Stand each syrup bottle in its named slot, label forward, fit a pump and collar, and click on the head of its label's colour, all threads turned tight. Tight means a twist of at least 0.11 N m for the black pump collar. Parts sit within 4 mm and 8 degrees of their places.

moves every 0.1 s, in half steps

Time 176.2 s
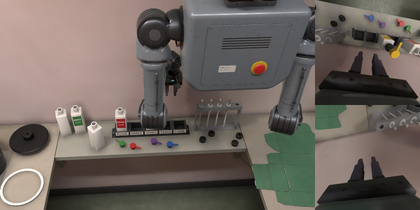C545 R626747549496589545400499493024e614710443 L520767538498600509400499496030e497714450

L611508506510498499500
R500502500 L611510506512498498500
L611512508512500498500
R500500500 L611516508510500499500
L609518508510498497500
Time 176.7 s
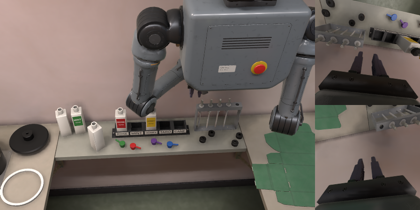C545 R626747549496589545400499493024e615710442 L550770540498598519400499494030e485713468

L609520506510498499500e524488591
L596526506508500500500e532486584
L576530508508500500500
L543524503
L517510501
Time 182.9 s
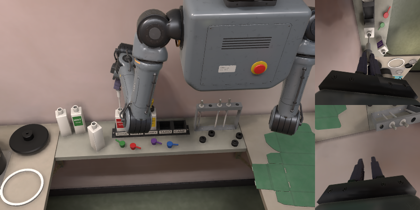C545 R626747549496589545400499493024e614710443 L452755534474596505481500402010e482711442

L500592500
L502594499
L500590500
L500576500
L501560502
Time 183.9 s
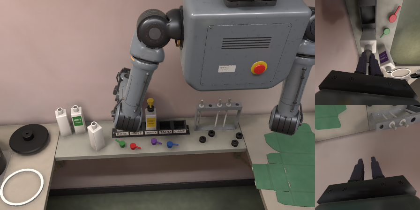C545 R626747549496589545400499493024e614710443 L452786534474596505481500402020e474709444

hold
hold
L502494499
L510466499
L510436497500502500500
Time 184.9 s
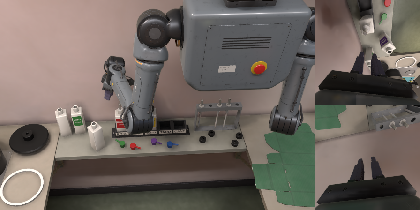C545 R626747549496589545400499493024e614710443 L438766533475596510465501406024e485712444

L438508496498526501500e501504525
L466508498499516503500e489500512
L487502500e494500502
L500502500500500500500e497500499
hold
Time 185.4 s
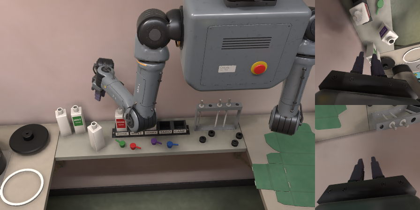C545 R626747549496589545400499493024e614710442 L430768532476596513454500411024e485712447

hold
B500502500
B500510501
B500524503
B500538504
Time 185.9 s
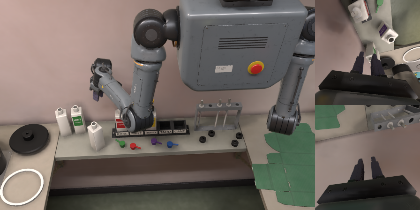C545 R622747549496589545400499493024e610710442 L426768531476596512454500411024e480712446

B500545505
L497498499 B500540505
B500527503
B499511501
hold
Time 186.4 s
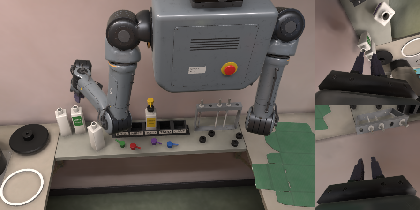C545 R602747548495589545400499492024e593710441 L406767528476596512455500411024e463712444

hold
hold
hold
hold
L496498501500502500522
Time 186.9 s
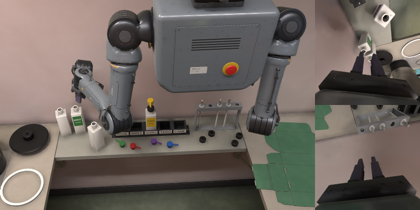C545 R603747548495589545400499492024e593710441 L407767528476596512455500411024e464712444

L477492501497508497500
L456488501495514491500
L436500503494520487500
L425520502491524486500
L420532504490526486500
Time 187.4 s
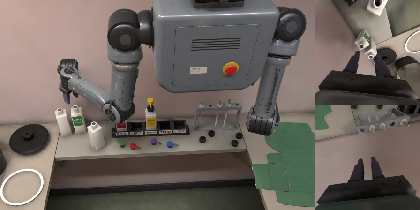C545 R603747548495589545400499492024e593710441 L394768528486599510442501418046e463713461

L423540507488526489500
L431550513488526489500
L442558516488524489500
L462554518491520490500
L479546515494524494500
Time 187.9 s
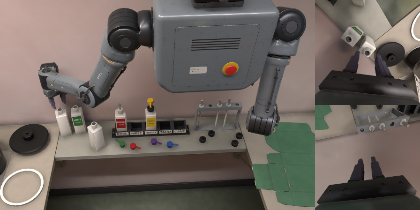C545 R603747548495589545400499492024e593710441 L377782532499600502425500434046e438704473

L494528508495556497500
L498510501498590501500
L497500499500604500500
L499500498500608500500
L501500502502608499500
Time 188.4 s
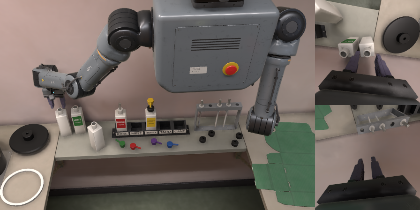C545 R603747548495589545400499492024e593710441 L375785533500600500400500508046e426697474

L502500499502608499500
L502500499500608500500
L500500500499600498500
L500500500499562498500
L500498500500520500500
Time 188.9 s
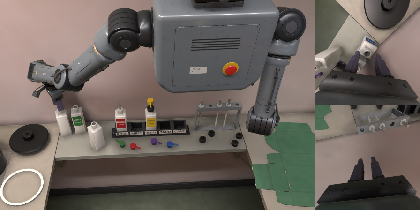C545 R603747548495589545400499492024e593710441 L375785533500600500443500582046e418690475

hold
L500500500500500500500
hold
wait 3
L501500502
L503500501
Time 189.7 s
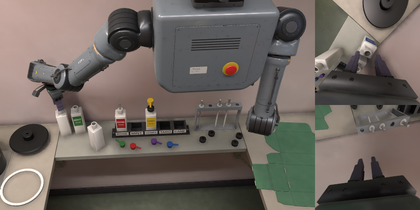C545 R603747548495589545400499492024e593710441 L376785533500600500444500583046e418690475

hold
hold
hold
R489510499495508497506 L498524501
R478524496490518495500 L498546501
R473542487487522493500e680472495 L503548501
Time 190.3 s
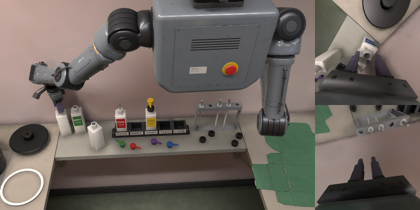C545 R601750548500591542400501498025e607708438 L376790533500600500444500583046e419690478

R472560484487524493500 L501534502
R472574484486526494500 L496522501501500502460
R477580486484528495500 L498512501501500502460
R477578486482528497500 L500502500500500500460
R479572488484526496500
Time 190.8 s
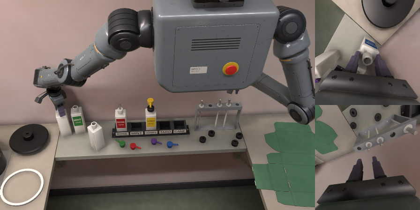C545 R594769544514596526403508522030e634705453 L376796533500600500444500583046e420689482

R487556491490536501500
R495528497504566511500 L500500500500500500462
R497506499512578517500
R500500500509546510500
hold
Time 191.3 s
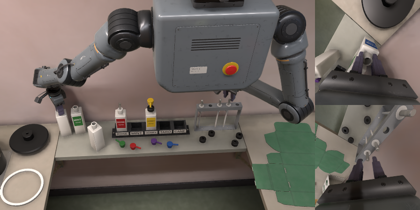C545 R592777543517597519424500565030e629707456 L375796533500600500444500583026e420689482

hold
L500494500
R499500498500500500500 L500476500
L502466487500494500500
L509476453502480499500
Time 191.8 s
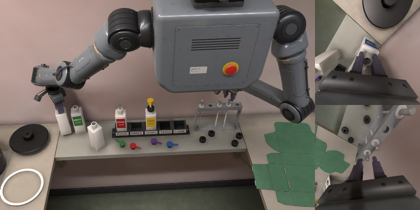C545 R592777543517597520425500566030e629707457 L376791532500600500443500582026e419690477

R500500500 L520490423500468500500e516534403
L530496413499462498500
L538496419499462498500
L546494425500462500500
L556496430500462500500
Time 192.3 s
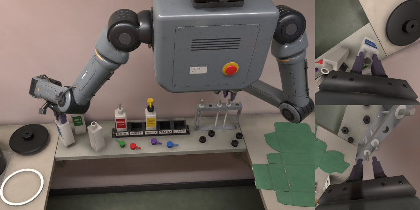C545 R592777543517597520425500566030e629707457 L385789511500600500419500558026e427699451

L564496436500464500500
L569494445500464500500e571526438
L575494450500462500500e578526447
L579494457499462498500e580522452
L581494463499464498500e581516458
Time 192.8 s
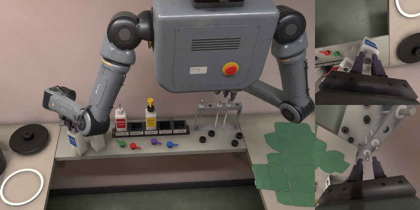C545 R592777543517597520425500566030e629707457 L404788495500600500403500526026e447705433

L582494468500464500500e584512461
L585496472500464500500e587508465
L587496475500464500500
L586494480500464500500
L587494484499462498500
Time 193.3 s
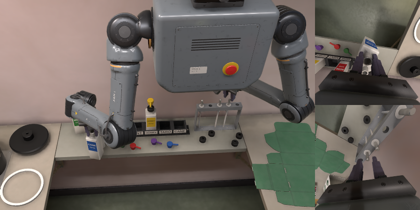C545 R592777543517597520425500566030e629707457 L428786488499600500400499491026e470707423

L588494487501462497500
L594494492502468499500
L599494495500480500500
L604494499500490500500
L608494504500496500500
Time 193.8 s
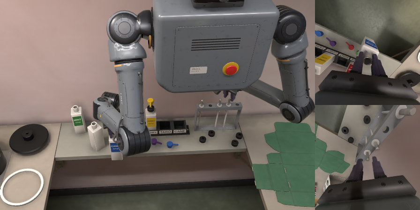C545 R592777543517597520425500566030e629707457 L454784486500600500406500467026e480698409

L609494508
L609494514
L608494519
L608494523
L608494530
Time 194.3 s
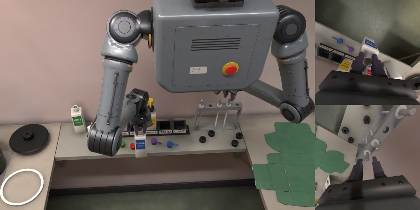C545 R592777543517597520425500566030e629707457 L484783490499600500406499466026e457697410

L607494534
L602494540
L598494547
L595496557
L589496565
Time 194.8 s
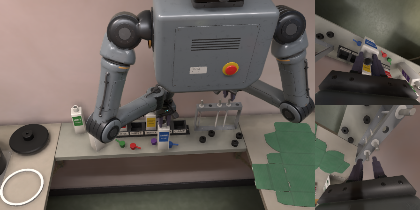C545 R592777543517597520425500566030e629707457 L511782502499600500406499466026e455708434

L581496573
L572496583
L559498591
L543498598
L526500597
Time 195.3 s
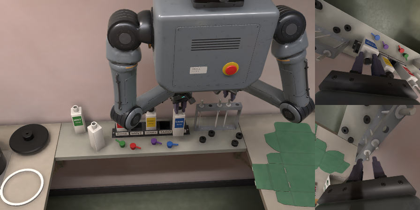C545 R592777543517596520425500566030e629707457 L529781526500600500406500466026e473714455

L511500584
L504500561
L501500529
L500500506
R499500498
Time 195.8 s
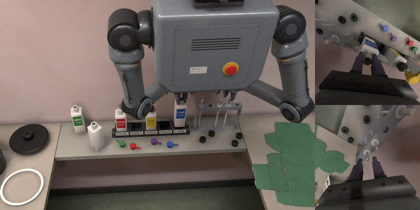C545 R592777543517597520425500566030e629707457 L531782539500600500406500466026e480714465

hold
R501510504 L500506500
R507536508 L501522497500498500500
R510552512 L501540497
R509546510 L500550500
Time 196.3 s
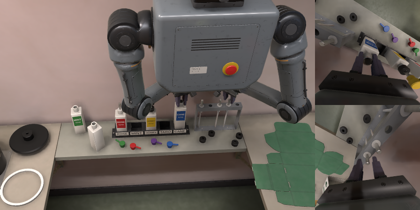C545 R593783544517597519425500566030e627709457 L531787539500600500406500466026e481714465

R506528506500500500470 L500546500
R503512503 L500532500
L500520500500500500514
hold
hold
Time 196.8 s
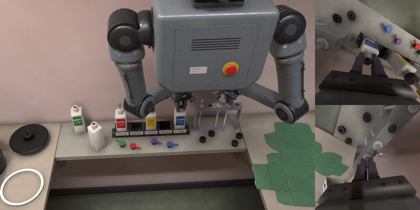C545 R594787545517597519425500566010e625709458 L531795539500600500406500466026e483714467

L500500500
hold
hold
hold
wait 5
R500484500 L500486500
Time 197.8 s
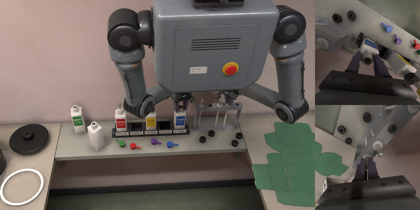C545 R594787545517597519425500566010e625709458 L531794539500600500406500466040e482714467

R500444500 L500454500
R500412500 L490430501500500500506
R500400500 L465420500
R500398500 L434428497
R500398500 L410448499
